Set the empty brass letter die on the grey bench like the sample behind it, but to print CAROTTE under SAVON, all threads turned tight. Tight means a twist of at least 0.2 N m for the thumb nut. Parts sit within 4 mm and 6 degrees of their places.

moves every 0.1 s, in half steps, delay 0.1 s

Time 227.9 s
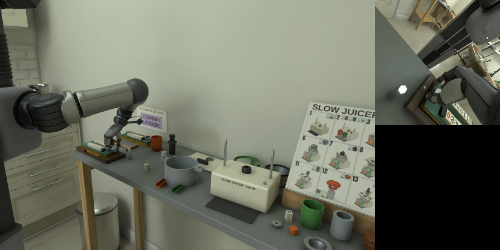C516 R419611530500600500438500421012t514523604i513557606m505536563r492534556e452539487

R467500532
R456498525
R460500520i499493499
Ri499491499
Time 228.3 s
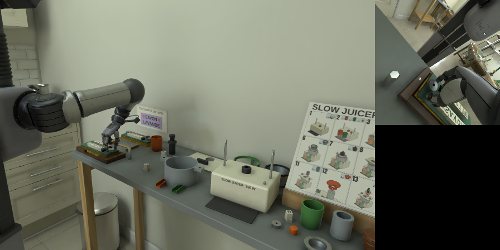C516 R413611534500600500439500421014t513521605i513560606m505536563r492534556e448539492

R492500501i500496499
Ri500499500
Ri500501500
hold
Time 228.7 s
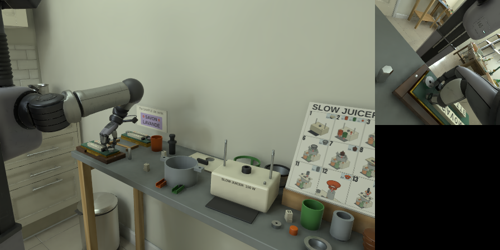C516 R412612535500600500438500421013t513521605i513557605m505536563r492534556e448539492

R495498491i500501500e508502491
R491498473e515498482
R497498461e523498473
R513498458
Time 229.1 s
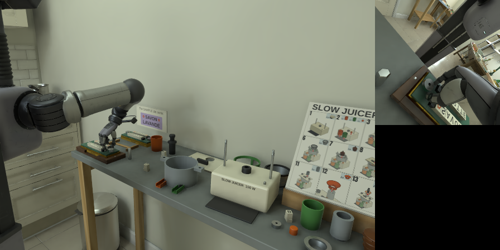C516 R412612531500600500438500421014t512520605i513557605m505536563r492534556e450539490

R529498467
R538498475t505505500
R535498492t507509499
R525498517t505509499
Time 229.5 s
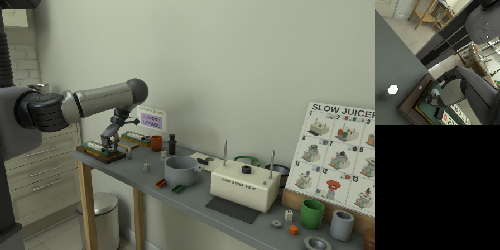C516 R418611527500600500438500421015t512520605i513557605m505536563r492534556e454539485

R506500536t501502500
R482500540t499499500
R467498532
R458498525
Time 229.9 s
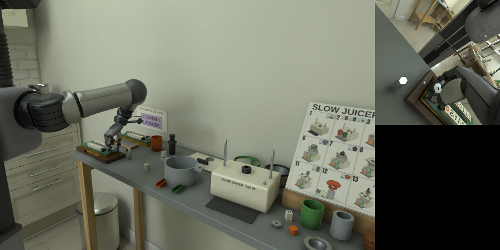C516 R417611532500600499438500421016t513522604i514564606m505536563r492534556e450539490

R459500510i499492499
R472500484i500491499
R492498463i500496499
R513498458i500500499
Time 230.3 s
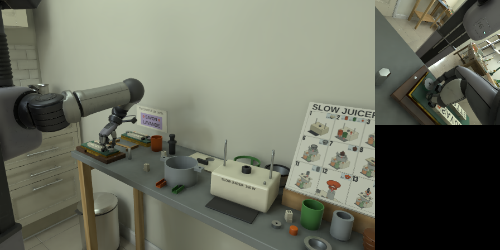C516 R412612532500600500438500421013t512520604i513556605m505536563r492534556e450539490

R528498465i500502500
R538498475t505505500
R535498490t507508500
R525498517t505508499e499508503
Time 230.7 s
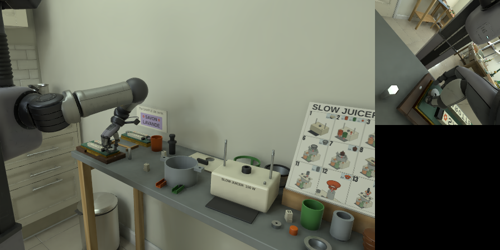C516 R418611527500600500438500421015t512520605i513558605m505536563r492534556e454538485

R506498536t501502500e485514524
R482500542t499500500
R467500532
R455498524t499499500i499497500
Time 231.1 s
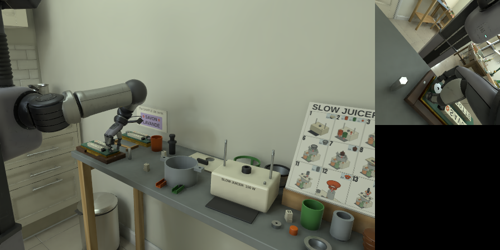C516 R417611532500600499438500421016t513522604i514564606m505536563r492534556e451540489

R458500508i499492499
R472500484i499491499
R492498463i500496499
R513498458i500499500
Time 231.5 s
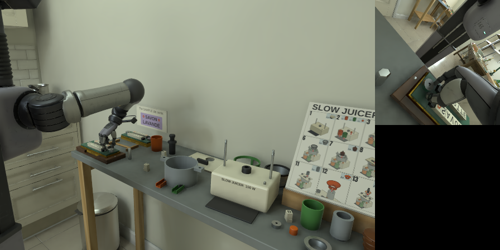C516 R412612532500600500438500421013t512520605i513556605m505536563r492534556e450539490

R528498465i500501500
R538500475t505505500
R535498492t507509499i500501500
R525498517t505509499
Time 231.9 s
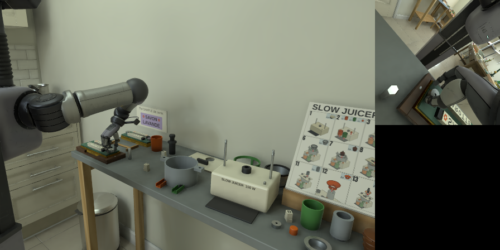C516 R418612527500600500438500421014t512520605i513557605m505536563r492534556e454538485

R506498536t501502499
R482500540t499499500
R467500532
R458498525
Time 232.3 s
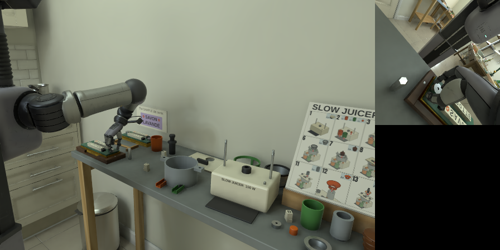C516 R417611532500600499438500421016t513522604i514564606m505536563r492534556e450539490

R459498510i499493499
R470500485i499492499
R490498463e523500473
R513498458i500499500e528498465
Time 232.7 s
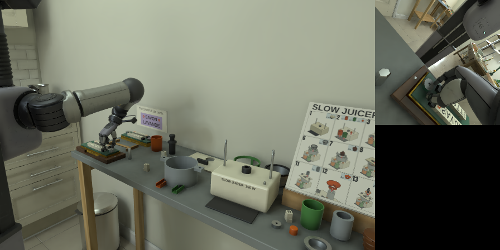C516 R412612531501600500438500421014t512520604i512557605m505536563r492534556e450539490

R528498465i500501500e526498466
R538498475t505505500e520496472
R535498490t507508500e510500486
R525498517t505508499e497508505
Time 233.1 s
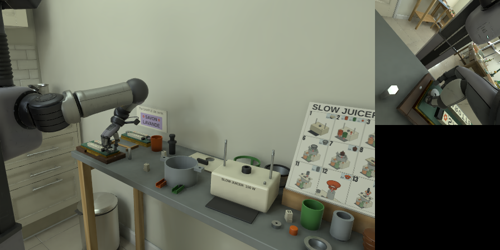C516 R418611527500600500438500421015t513520605i512558605m505536563r492534556e454538485

R506498536t501502500e483508525
R482500542t499500500
R467498532
R458498525t499499500
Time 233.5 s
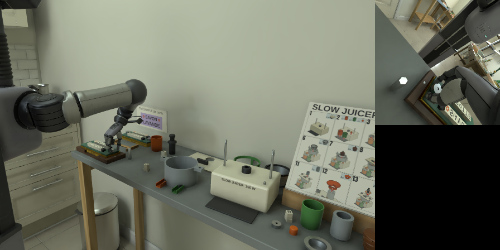C516 R417611532500600499438500421016t513522604i513564606m505536563r492534556e450540490

R462500519i499492499
R478500510i500491499
R492500501i500496500
Ri500499500
